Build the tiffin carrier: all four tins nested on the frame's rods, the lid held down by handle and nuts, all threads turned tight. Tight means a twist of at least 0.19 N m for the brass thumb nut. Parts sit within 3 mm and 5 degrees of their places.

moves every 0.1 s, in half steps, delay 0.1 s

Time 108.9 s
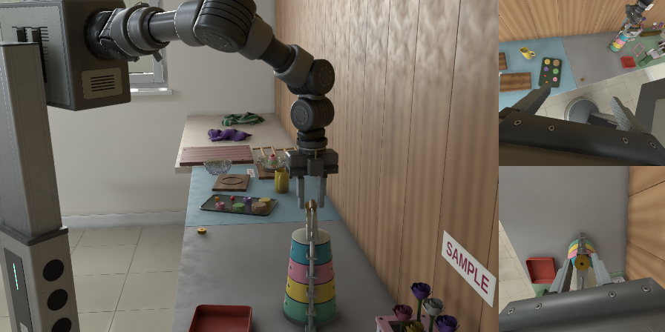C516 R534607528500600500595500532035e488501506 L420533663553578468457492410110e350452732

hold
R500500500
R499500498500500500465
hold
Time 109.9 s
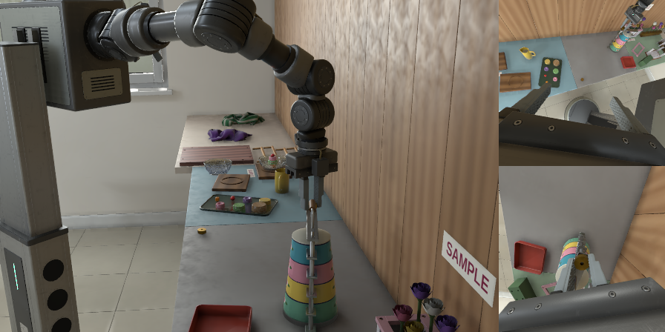C516 R534607528500600500590500543025e488501506 L420533663553578468457492410110e350452732

R500498500500614500500
R500498500500614500500
R500498500500616500500
R500498500500616500500e499510498
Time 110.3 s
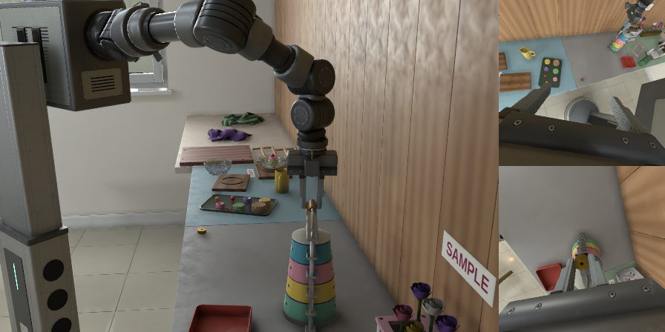C516 R534607528500600500596500471025e488502505 L420533663553578468457492410110e350452732

R498498501500616500500
R498498501500618500500
R498498501500616500500
R498498501500616500500
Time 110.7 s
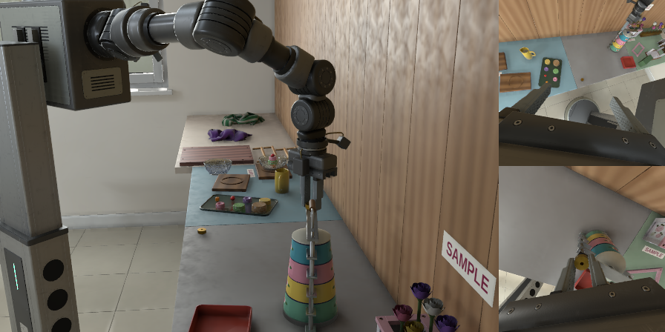C516 R534607528500600500546500411025e488503505 L420533663553578468457492410110e350452732

R498498501500616500500e496510495
R498498501500616500500
R498498501500616500500
R498498501500616500500
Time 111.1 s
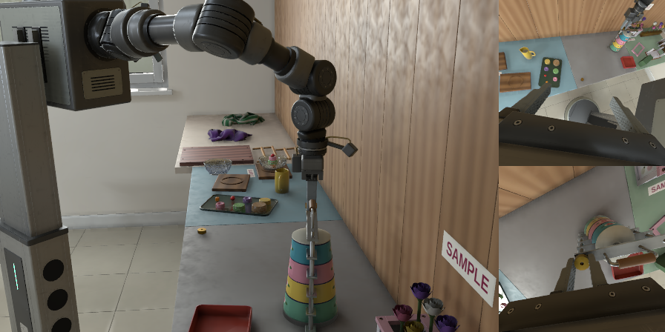C516 R534607528500600500471500404025e487505504 L420533663553578468457492410110e350452732

R498498501500616500500
R498498501500618500500
R498498501500616500500e495510493
R499498503500616500500
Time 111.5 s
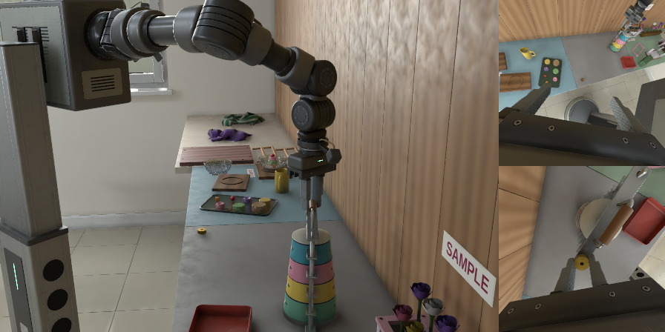C516 R534607528500600500411500454025e487506504 L420533663553578468457492410110e350452732

R499498503500616500500
R499498503499616498500
R499498503499616498500
R499498503500616500500
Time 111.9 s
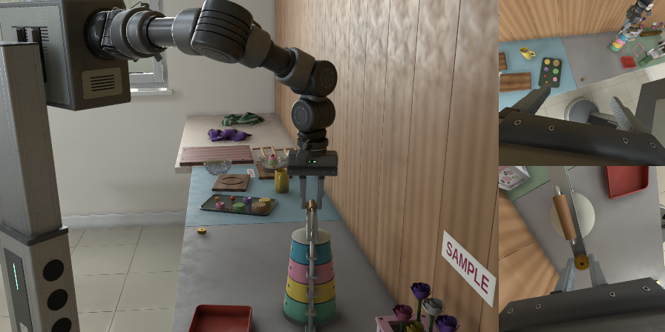C516 R534607528500600500405500530025e486507504 L420533662553578468457492410110e350452732

R500498500500616500500e497512497
R500498500500616500500
R500498500500616500500
R500498500500616500500
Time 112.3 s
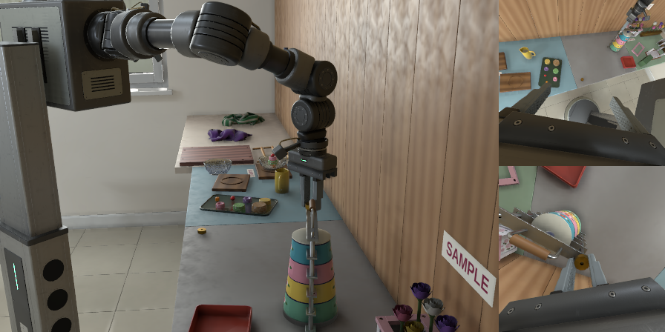C516 R534607528500600500454500589025e486508503 L420533663553578468457492410110e350453732

R501498502500618500500
R501498502500616500500
R500498500500616500500
R500498500500608500500e499512496
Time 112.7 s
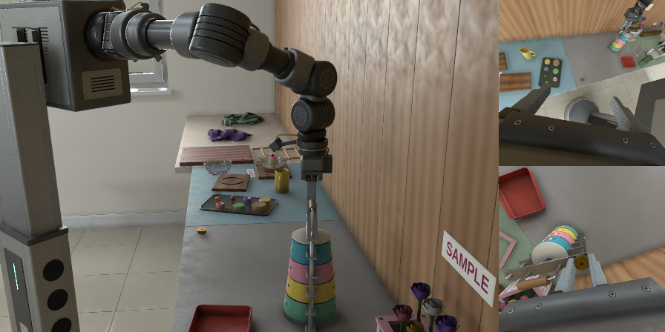C516 R534607528500600500530500595025e486509503 L420533663553578468457492410110e350453732

R498498501500572500500
R498498501500532500510
hold
R498500501
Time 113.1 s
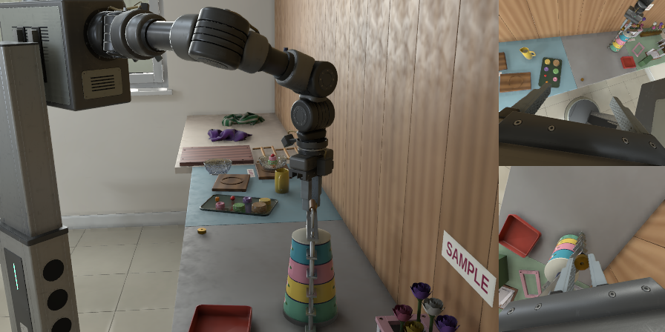C516 R534607528500600500566500575027e485510502 L420533663553578468457492410110e350452732

hold
hold
hold
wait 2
R502500499
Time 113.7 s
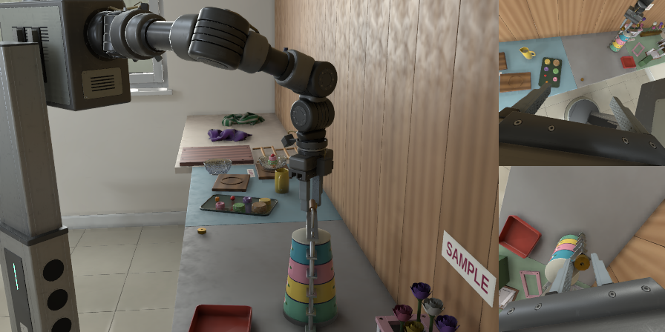C516 R534607528500600500566500575035e485510502 L420533663553578468457492410110e350452732

R502498499500494500500
R502498499500456500500
R500500500500416500500
R500500500498392501500
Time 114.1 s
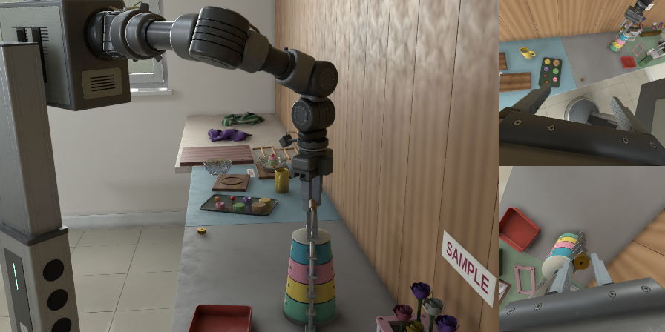C516 R534607528500600500544500590035e486509503 L420533663553578468457492410110e350452732

R501500502500386500500
R500500500500384500500
R500500500500384500500e502498499
R500498500500382500500
